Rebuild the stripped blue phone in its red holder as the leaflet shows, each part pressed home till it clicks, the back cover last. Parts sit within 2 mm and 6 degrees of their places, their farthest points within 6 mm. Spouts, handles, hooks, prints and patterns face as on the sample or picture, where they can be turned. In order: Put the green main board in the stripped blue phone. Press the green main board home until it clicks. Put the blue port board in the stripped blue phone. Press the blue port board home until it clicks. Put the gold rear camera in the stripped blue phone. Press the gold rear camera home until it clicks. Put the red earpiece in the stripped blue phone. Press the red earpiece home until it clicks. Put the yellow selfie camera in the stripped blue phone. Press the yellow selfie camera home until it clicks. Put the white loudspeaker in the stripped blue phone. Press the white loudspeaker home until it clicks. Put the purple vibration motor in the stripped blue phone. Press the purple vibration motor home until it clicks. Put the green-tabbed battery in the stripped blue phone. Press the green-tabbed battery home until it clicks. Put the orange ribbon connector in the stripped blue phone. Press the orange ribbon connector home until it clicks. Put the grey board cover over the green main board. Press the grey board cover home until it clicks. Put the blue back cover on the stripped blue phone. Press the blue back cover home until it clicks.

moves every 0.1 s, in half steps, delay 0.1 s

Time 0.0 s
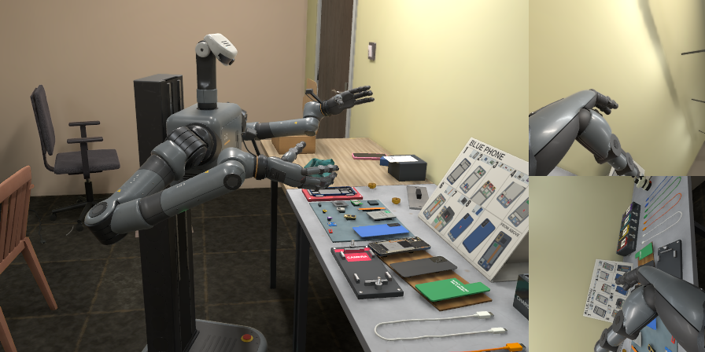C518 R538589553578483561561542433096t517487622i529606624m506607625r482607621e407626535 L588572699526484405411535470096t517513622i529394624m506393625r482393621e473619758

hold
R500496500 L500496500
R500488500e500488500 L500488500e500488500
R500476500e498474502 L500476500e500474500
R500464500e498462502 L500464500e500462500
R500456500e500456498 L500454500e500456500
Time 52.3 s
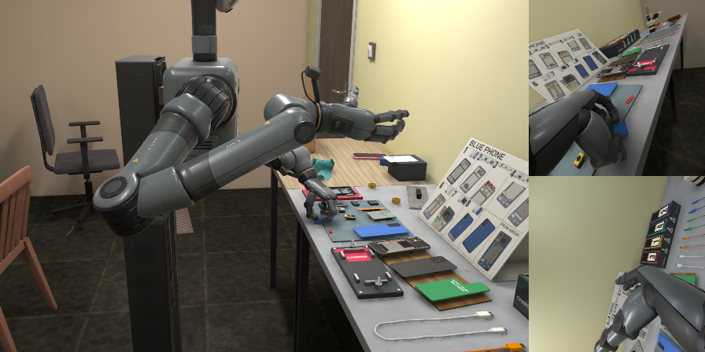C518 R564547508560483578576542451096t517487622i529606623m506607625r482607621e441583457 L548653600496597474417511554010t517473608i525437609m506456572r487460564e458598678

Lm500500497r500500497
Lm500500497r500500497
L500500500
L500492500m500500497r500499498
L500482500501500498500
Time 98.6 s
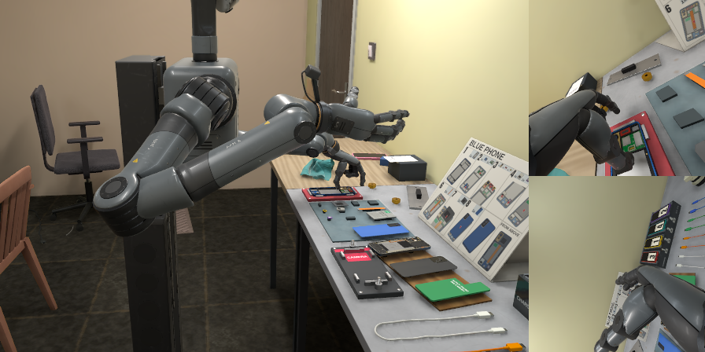C518 R564547508560483578576542451096t517487622i529606623m506607625r482607621e441583457 L580643664506600500405505469051t517500624i528408625m506456575r487460566e466602674

L488494497498500508500
L488500497498500508500
L488500497498500508500t500501500
L488500497498500508500
L487500499499500509500
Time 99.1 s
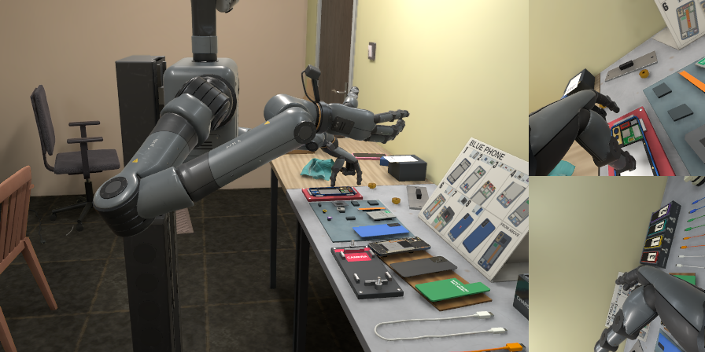C518 R564547508560483578576542451096t517487622i529606623m506607625r482607621e441583457 L576641663498600498405498469055t517502623i528405625m506456575r487460566e466601675

L487500499498500508500
L488498497498500508500
L488500497498500508500
L488500497498502508500
L486500496498502508500
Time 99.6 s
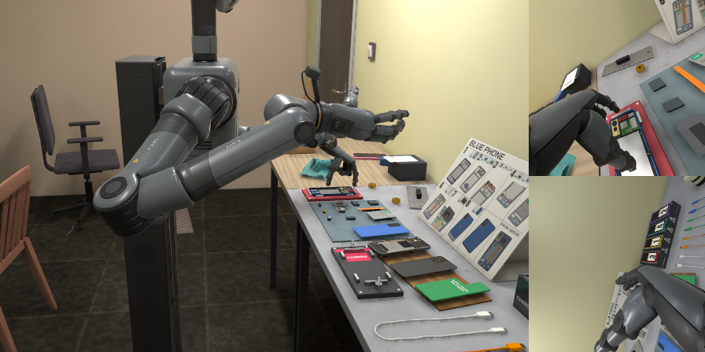C518 R564547508560483578576542451096t517487622i529606623m506607625r482607621e441583457 L573641663491600496405490469055t517502624i528405625m506456575r487460566e466600677

L487500499499500509500
L489500498498500508500
L494500499
L496500500499500502500
hold
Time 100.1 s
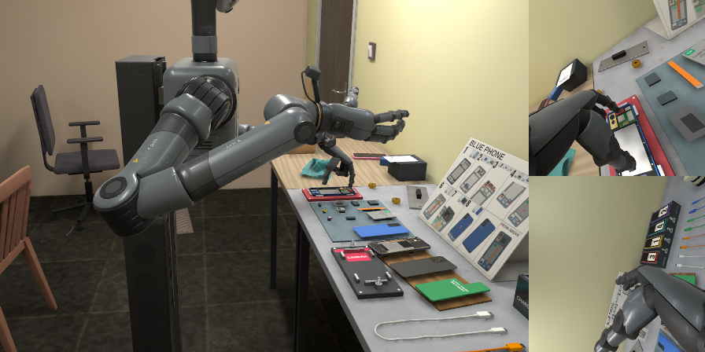C518 R564547508560483578576542451096t517487622i529606623m506607625r482607621e441583457 L570641662485599495406484470055t517502624i528405625m506456575r487460566e466600677

hold
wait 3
L500506500
L500512500502500501500e501496503
L498514499
L500512500
